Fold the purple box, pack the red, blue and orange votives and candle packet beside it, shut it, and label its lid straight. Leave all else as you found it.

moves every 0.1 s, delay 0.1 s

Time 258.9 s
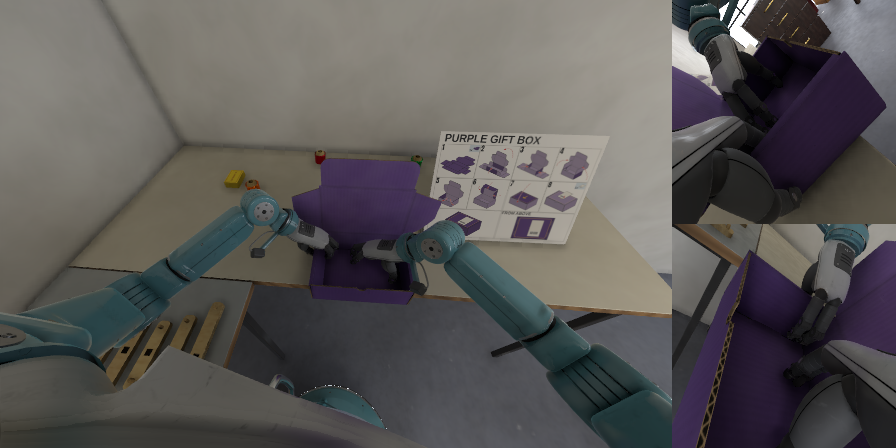C549 R525628326499600502415498552096t517492622i521605625m504606625e590585258 L488627338502599514400501506016t516458622i521427625m504427624e412590287 E517550

L504501500500500502500t504472486i499513497
Lt504472485
Lt504471485i500513497
Lt504471484m500505499
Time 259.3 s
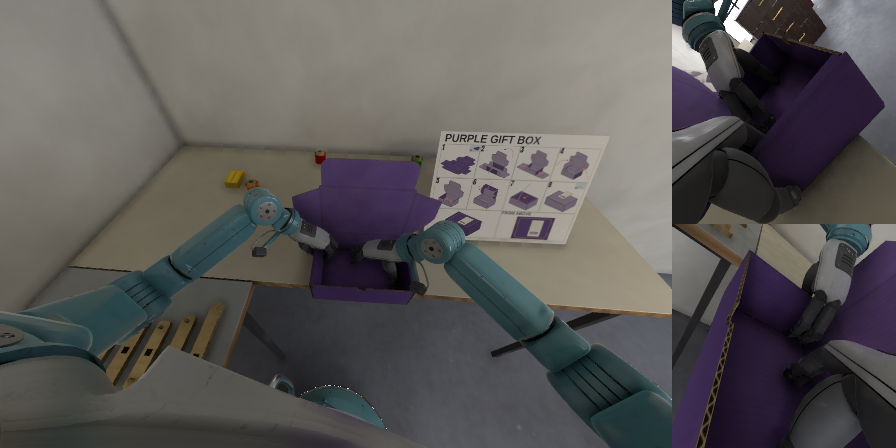C549 R525628326499600502415498552096t516492622i521605625m504606625e590585258 L487627338499599514400498505012t516457622i521430624m504430624e413590288 E517550

Lt505470483m500505498
Lt505469483i499515496m500508498
Lm500508498
Rm501500501 Lt504474485i499514495m500508498
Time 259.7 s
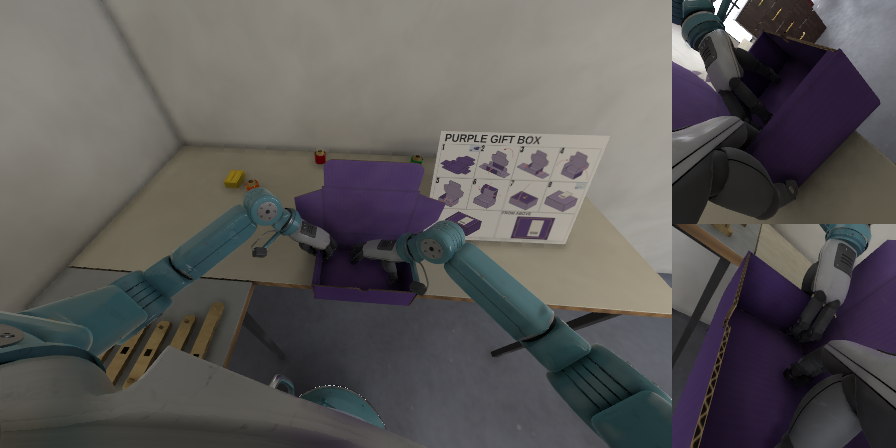C549 R525629326499600502415498553096t519490622i521605625m503610625e590585258 L488627338499599514400498505004t516451621i521433624m504432623e413590288 E517550

Rt500502500m501499501
Rm501498501
Rt499502500m501497501
Rm502496501 Li500514496
Rm502495501
Rm502495502
Rt499502501m501494502
hold
Rt498502501m501494502
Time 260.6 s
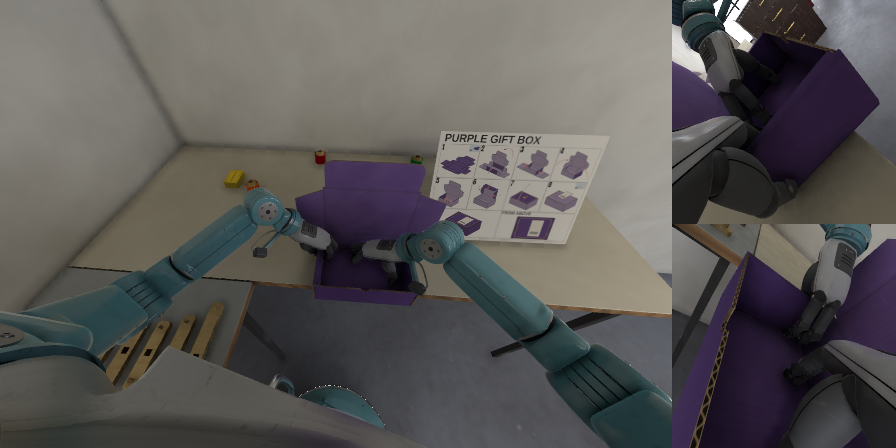C549 R525628326498600502415498553096t518490622i521605625m504608625e590586258 L488627337499599514400499506004t515451621i521432624m504432623e413590288 E517550

Rt498502500m501494502
Rm501493502
hold
hold
Rt497503501m501492502
hold
Rt497503500m501491502
Rt497503500
hold
Rm501491502 Lt504475486i499515495m501509497
Rm501490502
Rt497503500
hold
hold
Rm501489502
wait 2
Rm501489502
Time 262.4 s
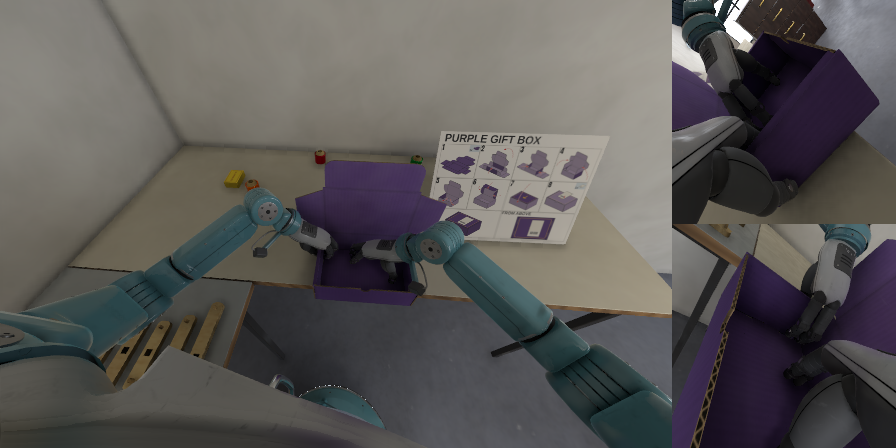C549 R525628326498600502415497553096t516490622i521605625m504607625e590586258 L488627337499599514400499506003t515451621i521432624m505432623e413590288 E517550

Rt497502500m501488502
Rt497502501
hold
L502500501
hold
hold
Rm502488502
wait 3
Rm501491502
Rm501493502
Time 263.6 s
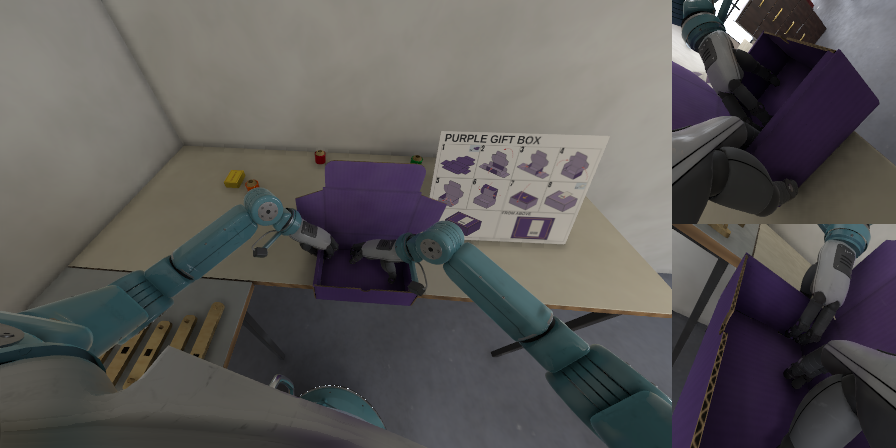C549 R525628326498600502415497553096t515491622i521605625m505601626e590586258 L488627337499599514400498506003t516451621i521432624m505432623e413590288 E517550

Rm501495502
Rm501496502
Rm501497502
Rt498501500m500498502
Rm500499502
Rm500500501 Lt504476486m500510496
Rt499501500m500501501
Rm500502501
Rm500503501
Rm500504500
hold
Rm500505500
Rm500506500
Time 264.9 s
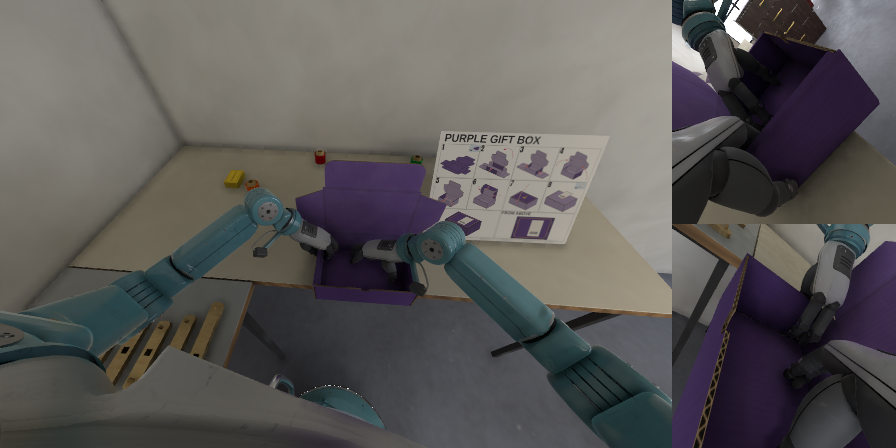C549 R525628326498600502415497553096t515492623i521605625m505603626e590586258 L488627338499599514400498506003t516451621i521432624m504432623e413590288 E517550

hold
Rm500507500
Rt499500500m500508500
Rt500500499
Rt500500499m499509499
Rt500499500m499508499
Rt500500501
hold
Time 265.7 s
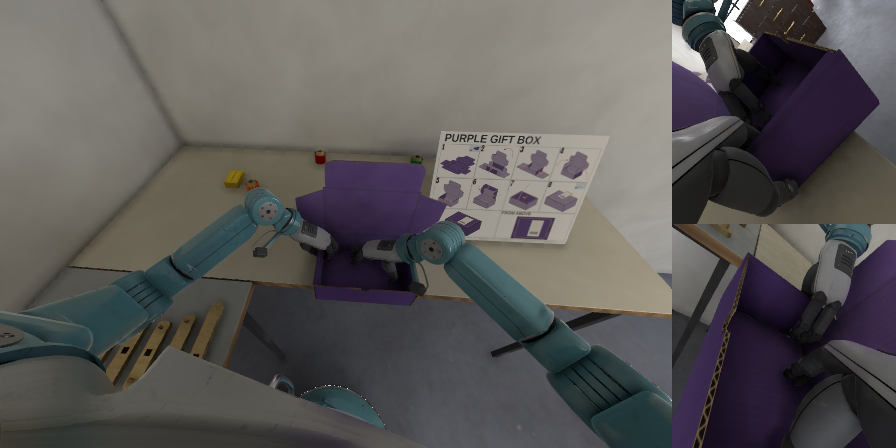C549 R525628326499600501415498553096t515492622i521605625m504609625e590585258 L488627337499599514400498506003t516451621i521432624m504432623e413590288 E517550

Rm500502500
R503508499
R504503502499501499500t501500500m500499501
R506500506m500498501
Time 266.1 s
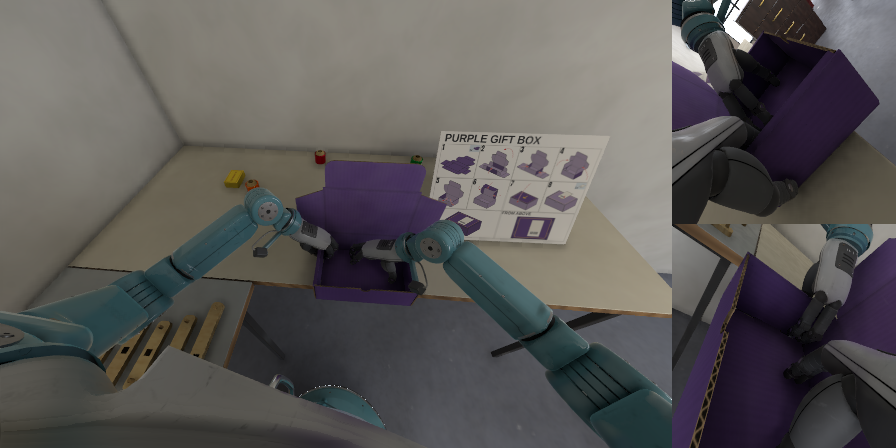C549 R525628326499600501415499553096t516493623i521605625m505612624e590585258 L488627337499599514400499506003t516451621i521432624m504432623e413590288 E517550

R510499513499503500500m499496501 Lt504475486i500516495m500512495
R508498520499503500500t500497501m499495501 L498500505
R498499525t499496500m499495500 L492500515
R489499528500501499500 L487500525
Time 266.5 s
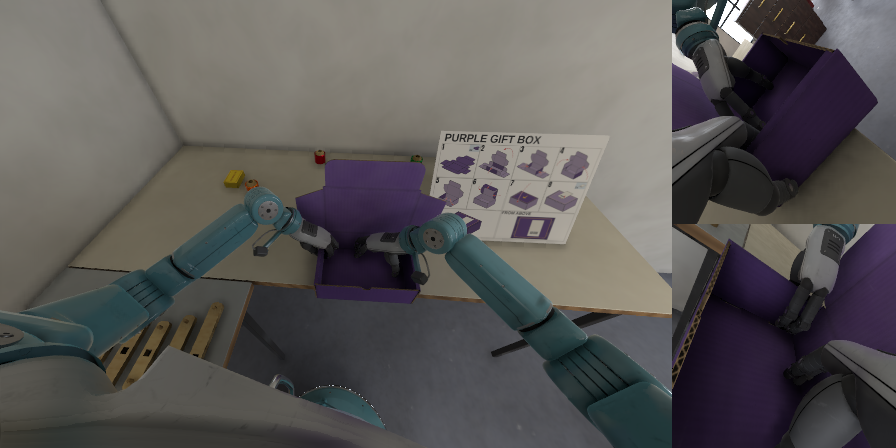C549 R527628334499600500417499556096t516489623i521605625m504608625e587583262 L487627340499599514400499506003t516450621i521432624m504432623e413589289 E517550

R486500529t500499500 L485500529500501500500
R486500528500501500500 L485500529
R486500528 L485501529
R486500529 L485501530
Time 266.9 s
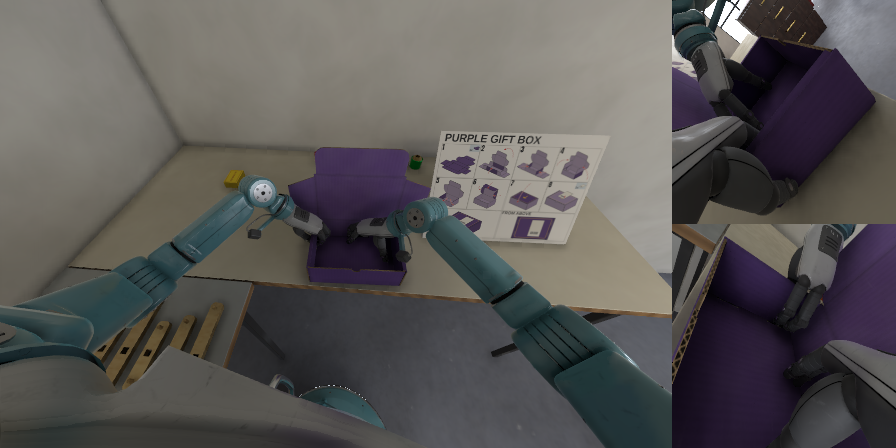C549 R521628345499600499417500556096t515488623i521605625m504606625e576578272 L481627352500599514400499507003t516450621i521432624m504432623e414586294 E517550

R486500529 L485500530
R488497522501501500500e480480518 L487500525
R491491503e502489507 L493500514
R494482488
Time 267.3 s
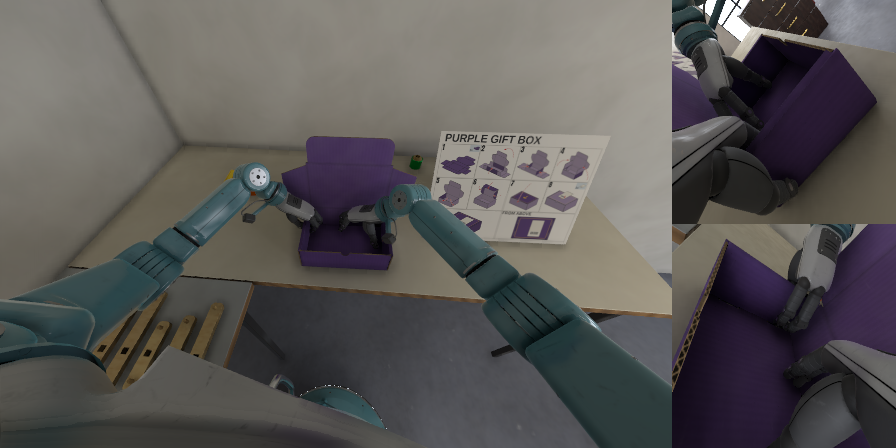C550 R516626353500600500418500557096t515488623i521605625m504606625e569572278 L476627362500599514400499507003t516450621i521432624m504432623e417583299 E517550

R496471486
R496463491
R496459494
R498465496
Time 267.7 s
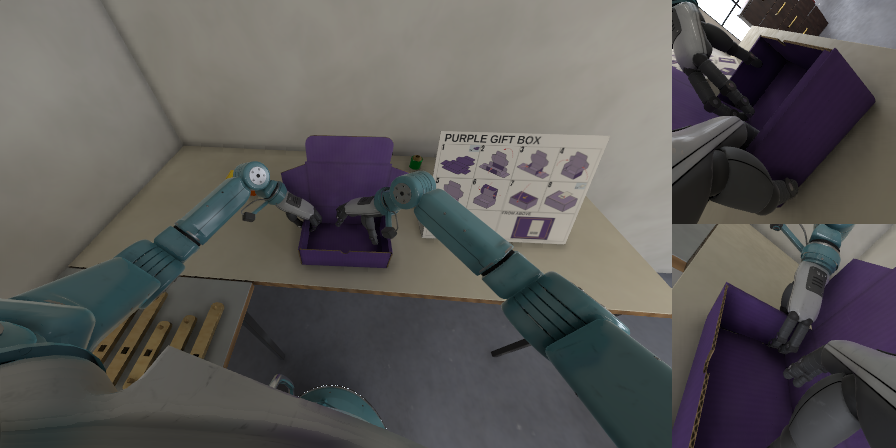C550 R515614349499600501418499557096t515488623i521605625m504606625e575571277 L476627362500599514400499507003t516450621i521432624m504432623e417583299 E517550

R499481498
hold
R500500500 L500501500500501500500
hold
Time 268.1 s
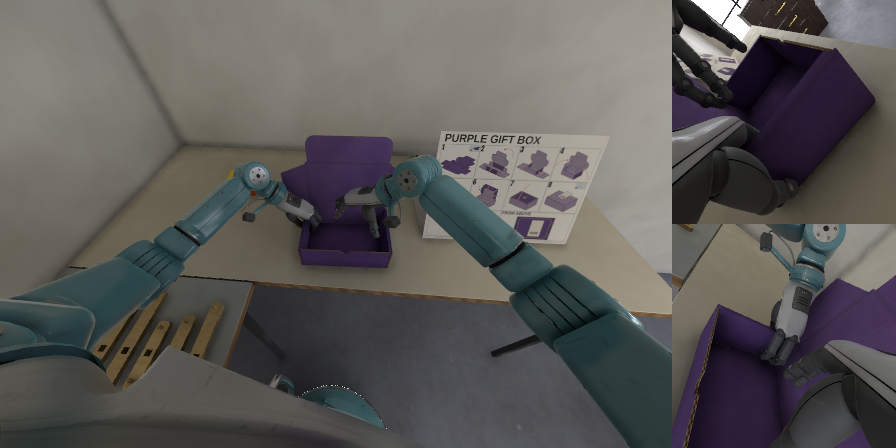C550 R514607348499600500418499557096t515488623i521605625m504606625e576568279 L476627362500599514400499507003t516450621i521432624m504432623e417583299 E517550

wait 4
R500501499
hold
hold
hold
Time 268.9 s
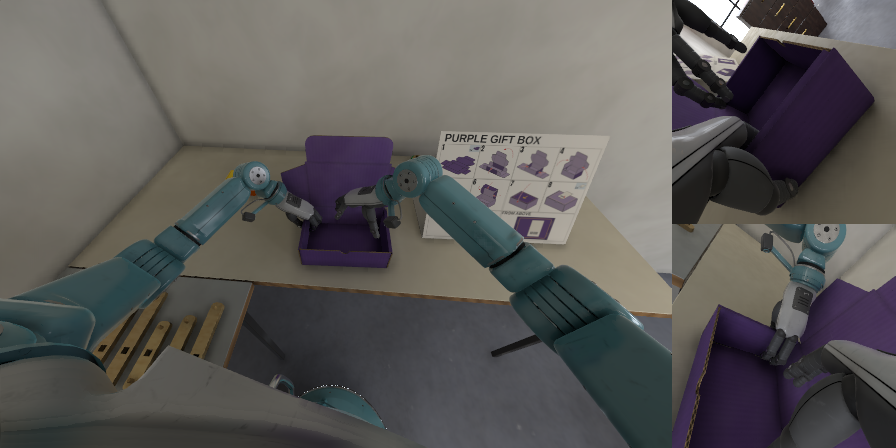C549 R514607348499600500418499557096t515488623i521605625m504606625e577568279 L476627362500599514400499507003t516450621i521432624m504432623e417583299 E517550

R485498492500505503500t500506501i500495501m500495500 Lt502476487
R469496485501510506500i500490501m500489500
R461494481502512508500t500506501i500496500m500489500
R461495481502512508500t500505501i500500499m500494500
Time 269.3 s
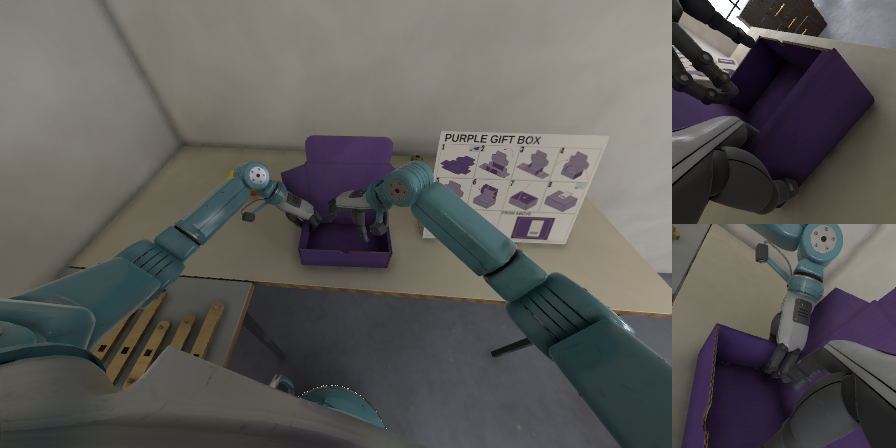C549 R504606343493600502425493566088t515493624i521596626m504597625e575573276 L476627362500599514400499507003t516450622i521432624m504432623e417583299 E517550

R462495481502511508500i500499499m500498500
R463497482502511508500m500499500
R468503487501509507500e485512494
R475510493501506504500t499500499i500499500e489506498
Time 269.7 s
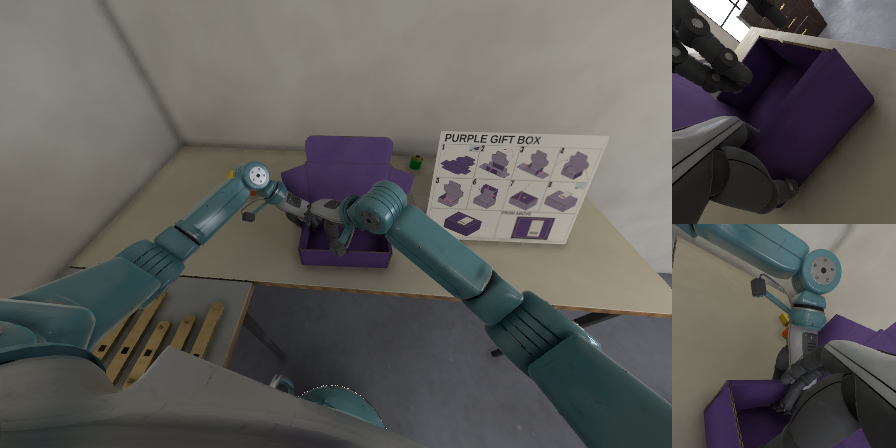C549 R490604337483598506436485576083t516497625i521595625m504595625e570578274 L476627362500599514400499507003t516450622i521432624m504432623e417583299 E517550

R485514498501503502500t499502499e496500501 L500501500
R494516501500501501500t500504500i500496500m500498500e499500500
R500514502t500500499i500499500m501500500
R502513501t501500500
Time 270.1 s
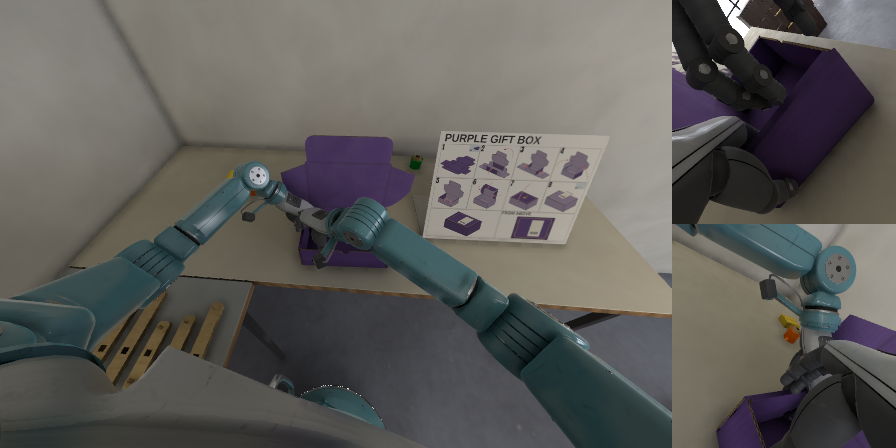C549 R484611336481598507440482578078t515500625i521592625m504593625e567580273 L476627362500599514400499507003t516450622i521432624m504432623e417583299 E517550

R502510500t500499500i500502500m500501500
R503512500
R503512500m499501502
hold
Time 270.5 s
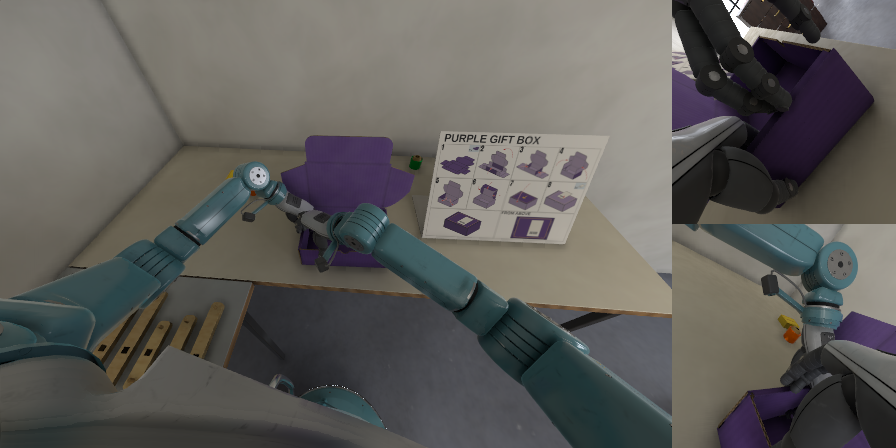C549 R485612337479597510440479577081t515499624i521594625m505594623e568581272 L476627362500599514400499507003t516450622i521432624m504432623e417583300 E517550

Rt500501500
hold
Rm498501503
L501501500t501487494i500509498m500506498
R502511500 L503501500t500499500i500501500m500501500
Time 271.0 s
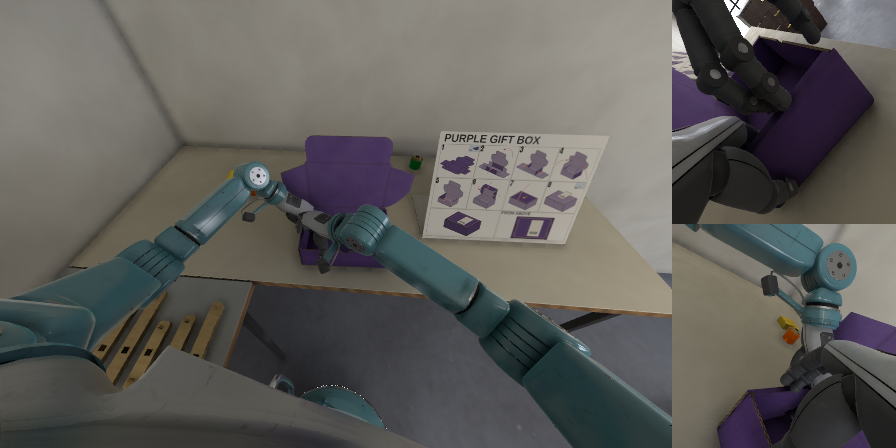C549 R485611337479597510440479577080t515500625i521594625m505594624e568581272 L476627362500599514400499507003t516450622i521432624m504432623e417583300 E517550

L505501500t500501500i500499500m500499500
R502512501m498502502 L507501500500500500500t500501500i500498500m500498500
L507501500t500500499i500497500m500497500
R502512501 L507501501t501499499i500496500m500497500
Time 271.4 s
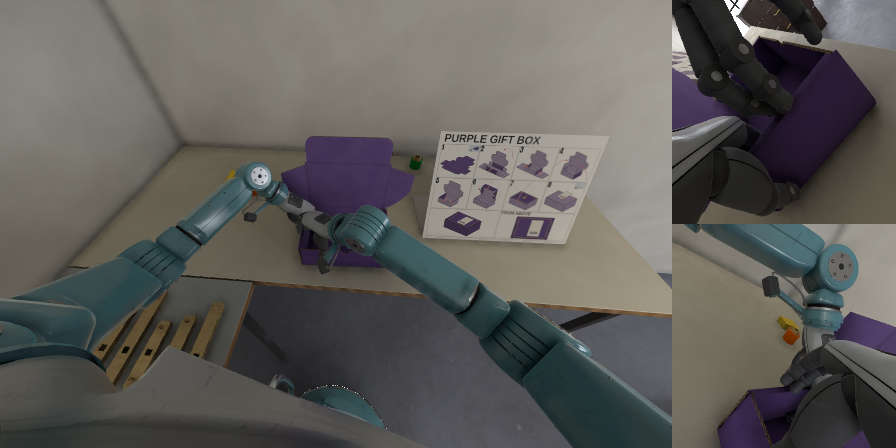C549 R485612337479597510440478577079t515500625i521594625m504594625e568581272 L477627362499599514400498507011t515456624i521430625m504431624e418583300 E517550

L506501501t501509499i500493500m500493500
Lt501518499i500495500m500494501
Rm498503502 Lt501519499i500498501m500497502
Li500501501m500501502
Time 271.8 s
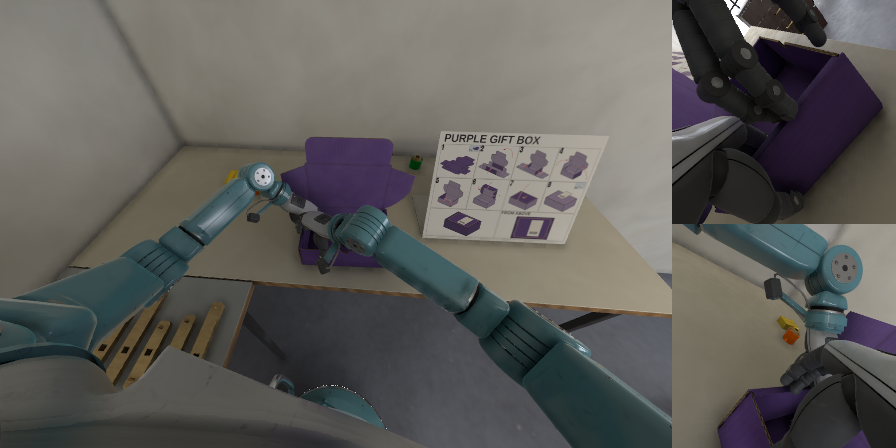C549 R485612337478597511440478577079t515500625i521594625m504594625e568581272 L479627362499599514400498507026t515466624i521424625m504425624e418583300 E517550

Lt500505501i500503501m500503501
Lt500499501i500504500m500504500
Li500504500m500504500
Rm499504502 L499501503i500504500m500504500
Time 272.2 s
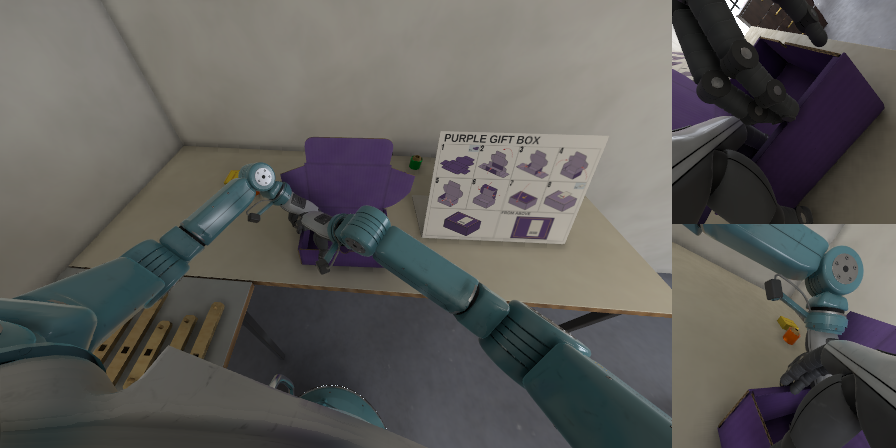C549 R485612337478597510440478577079t515500625i521594625m504594625e568581272 L479627362499599515400498507036t516478624i521427626m504427626e418583300 E517550

hold
hold
hold
R501505501
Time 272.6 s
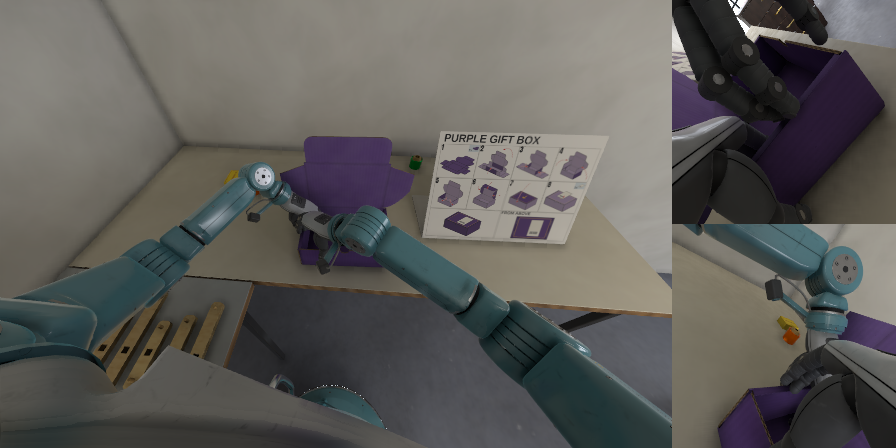C549 R485612337478597511440478577080t515500625i521594625m505594626e568581272 L479627362499599515400498507031t516477624i521430626m504430626e419583300 E517550

R501498501m498503501
R507491501
R517483499
R527479497m501498499
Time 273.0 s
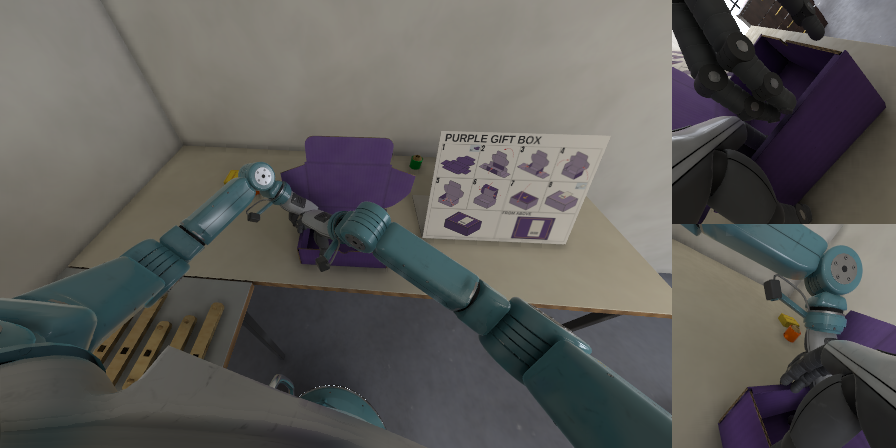C550 R487609336480598508440482578081t515500625i521594625m503597627e571579272 L479627362500599514400499507031t516477624i521430626m504430626e419583300 E517550

R531479497m501497499
R521487498
hold
R501500500
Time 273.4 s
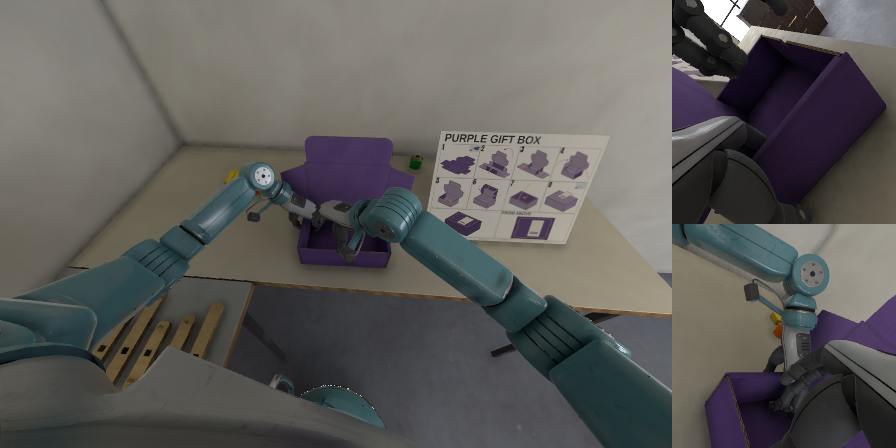C549 R496602335481598507440482578080t515500625i521594625m504595626e578578272 L479627362500599514400498507031t516477624i521430626m504430626e419583300 E517550

hold
hold
R515493503502499498500 L501478498t499505500i500494500m500494500
R529487504505498496500 L501456496t499511500i500488500m500488500
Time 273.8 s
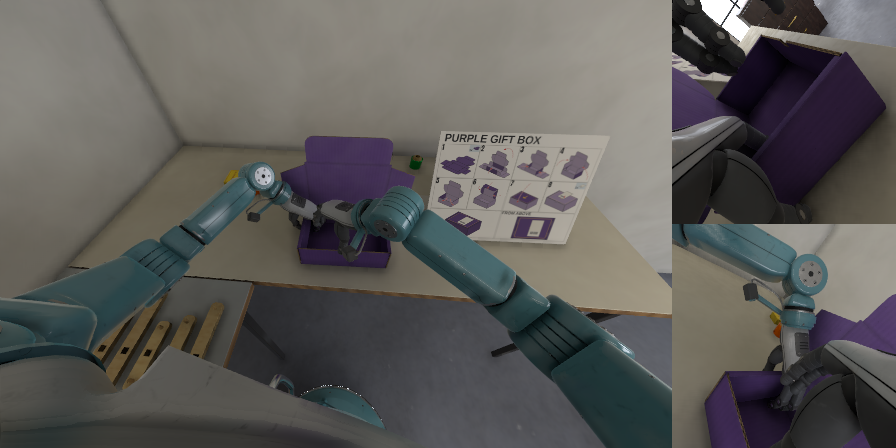C550 R497602335481598507440482578080t515500625i521594625m504595626e578577272 L479627362499599514400498507031t516477624i521430626m504430626e419583300 E517550

R537485501505498495500 L498447495500499500500t500516500i500484500m500484500
R536488496504498495500 L493455493499496499500t500518500i500482500m500482500
R534491490501499496500e530490491 L482468493498490498500t500519500i500482500m500482500e483496494
R533494483498500497500 L473481493497485497500t500517500i500483500m500482500
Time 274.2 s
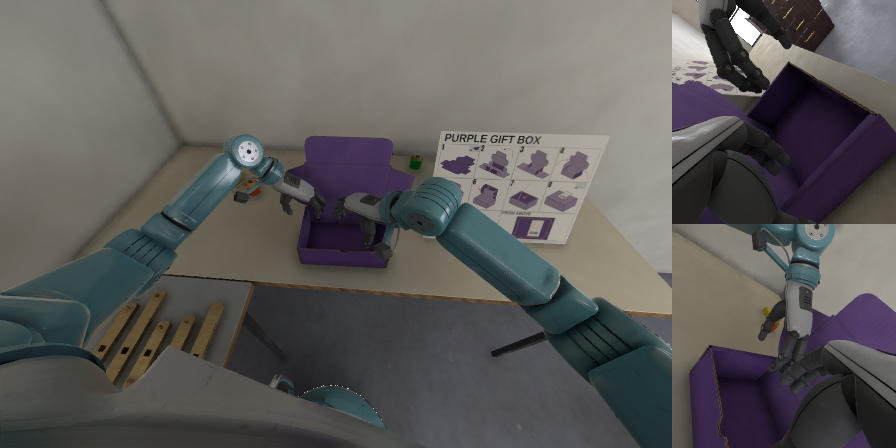C550 R512596335487598514436481575080t515500625i521594625m504595626e588574270 L477606359500599514400499503068t515494625i521411626m504411626e414579302 E517550

R533497478496500497500 L468488493497482496500t500515498i500489499m500485499
R533498476496500497500 L466490493497481495500i500492498
R533499476496501497500 L465490493497481495500
R533499476496501497500 L466490493497481496500
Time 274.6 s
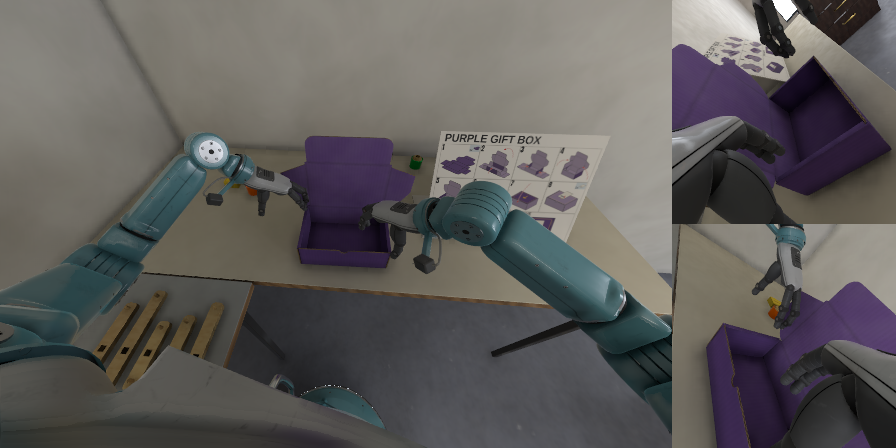C550 R528595325492599509436488576080t515500625i521594625m504594626e604571261 L462600356503599510404506473096t515511623i521396624m504394625e400578292 E517550

R532499475496501497500 L468491495497481496500
R532498475496500497500 L470492497497481496500t500501500
R533498476496500497500 L474494503497481496500
R533498476496501497500 L477497509497481497500
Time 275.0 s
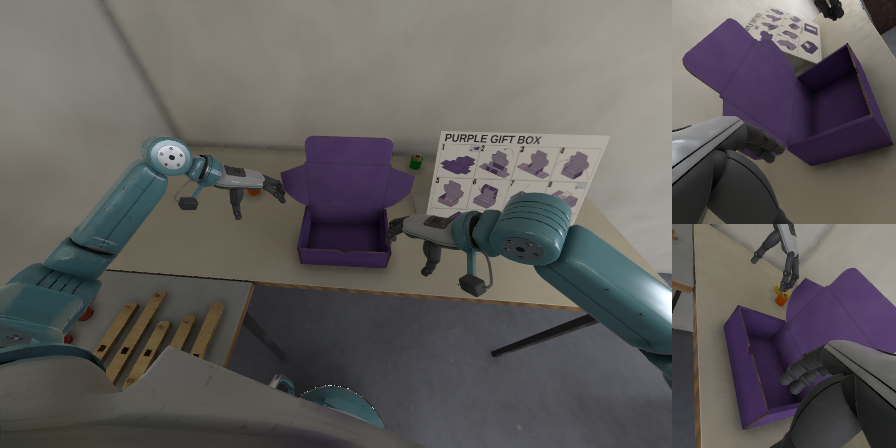C549 R540594315496600504436494577080t515500625i521594625m504594626e612569254 L450597354507599508414509451096t515512623i521395624m504394625e393577285 E517550

R533499476496501497500 L482501520499481498500
R532499476496500497500 L486503531500481499500
R533499476496500497500 L494507542500481500500
R533498475496501497500 L499510550501481500500
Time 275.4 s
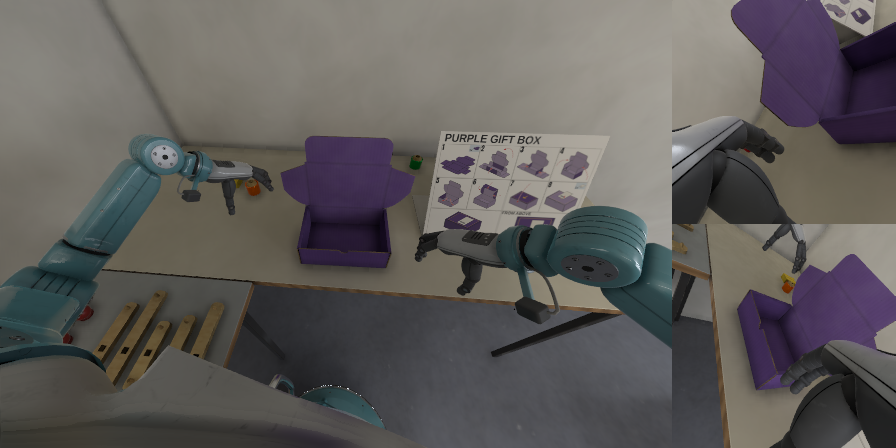C549 R556593304500600499437501578080t515500625i521594625m504594626e623562239 L443598367507599508433511426096t515512623i521395624m504394625e394577286 E517550

R533498475496501497500 L503512554501481500500
R532498476496501497500 L503512554501481500500
R532499476496501497500 L503512555501481500500
R533499476496501497500 L503512555501480501500
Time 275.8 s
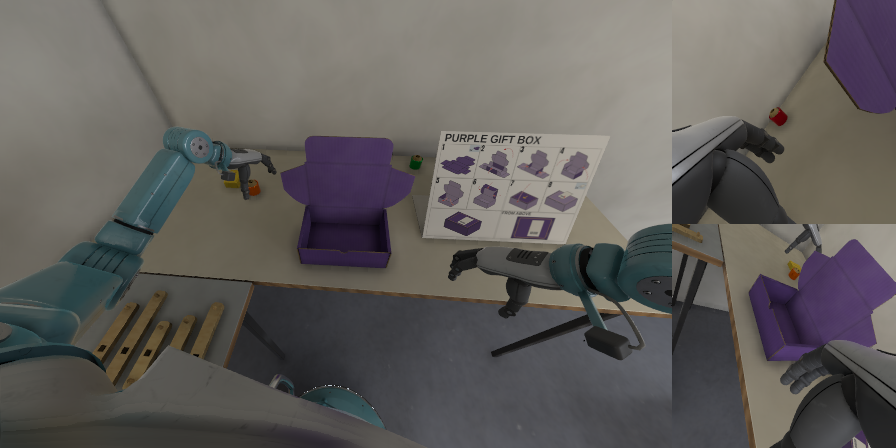C550 R570593293505600494438508578080t515500625i521594625m504594626e630554224 L444603389506599510456511411096t515512623i521395624m504394625e407577299 E517550

R533499475496500497500 L504512555501480501500
R531499477496500497500 L504511551502482500500
R519499486 L503507532502489500500
R507499495 L502503513
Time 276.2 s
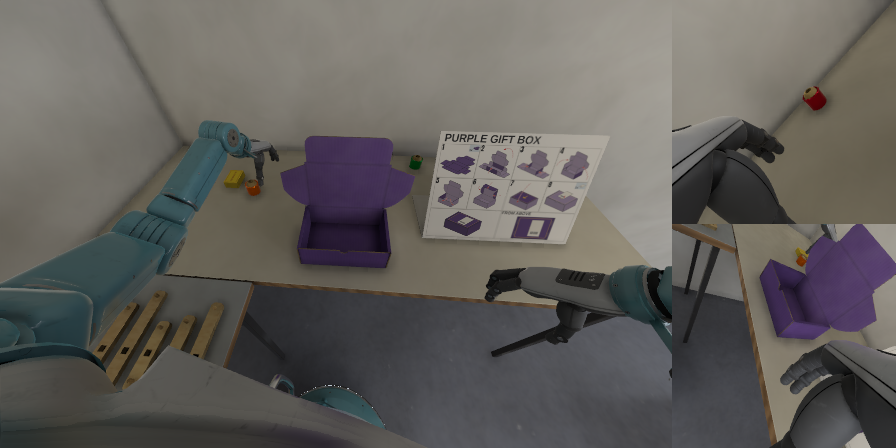C550 R581592285508599489439513578080t515500625i521594625m504594626e632546213 L445607408504599511478512403096t515512623i521395624m504394625e420573309 E517550

L500501502501499501500
hold
hold
B501500502
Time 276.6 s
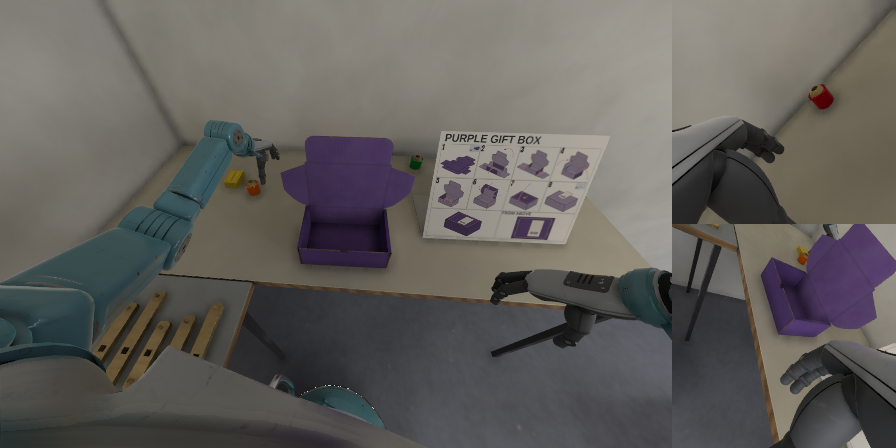C549 R582592284508599489439514578080t515500625i521594625m504594626e633544211 L445607409503599512479512403096t515512623i521395624m504394625e423572310 E517550

B509505511
L500500501 B522513527
B535520541
B541524548
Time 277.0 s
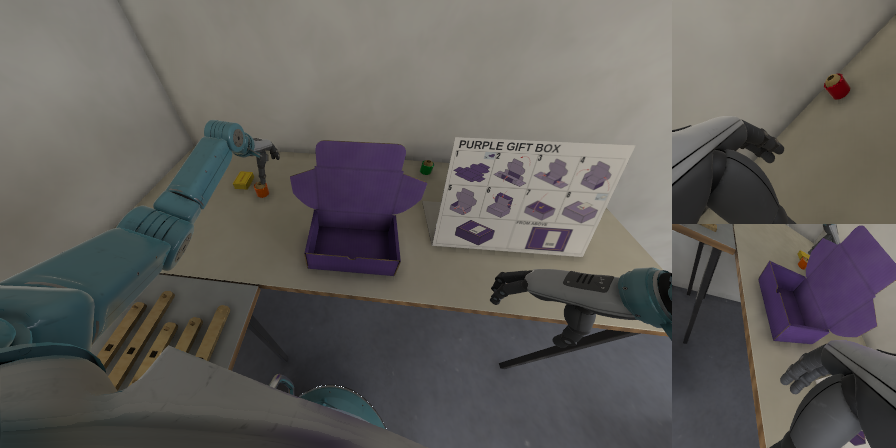C549 R582592284508599489439514578080t515500625i521594625m504594626e633544212 L445607409502599512479513403096t515512623i521395624m504394625e422572311 E517550

B539523545
B529517535
B515509519
R501500497
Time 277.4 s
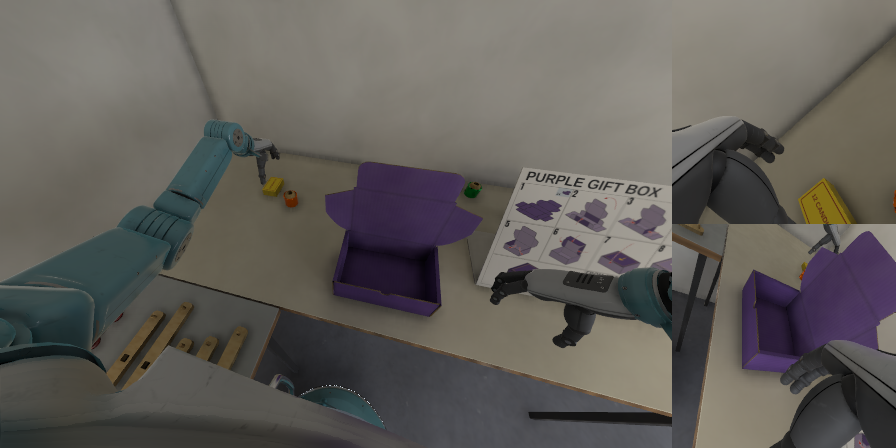C550 R582592284508599489439514578080t515500625i521594625m504594626e633544209 L445608409503599512479512403096t515512623i521395624m504394625e424572309 E517550

hold
hold
hold
hold
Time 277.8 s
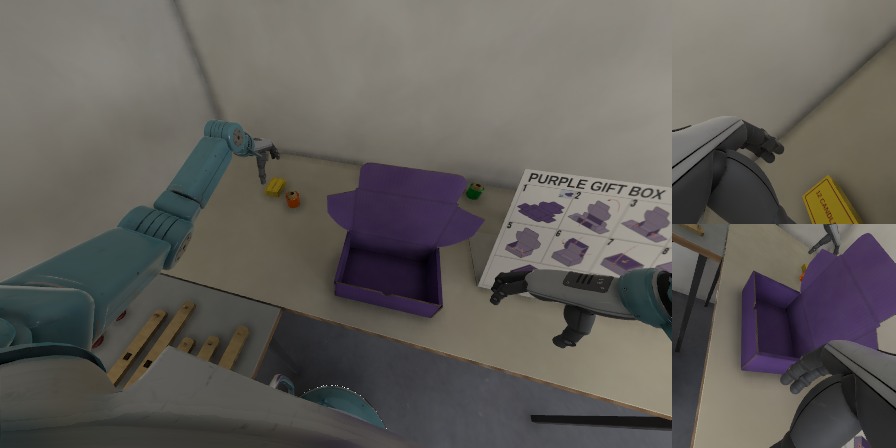C550 R582592284508599489439514578080t515500625i521594625m504594626e633544211 L445607409503599512479512403096t515512623i521395624m504394625e423572310 E517550

hold
hold
hold
hold
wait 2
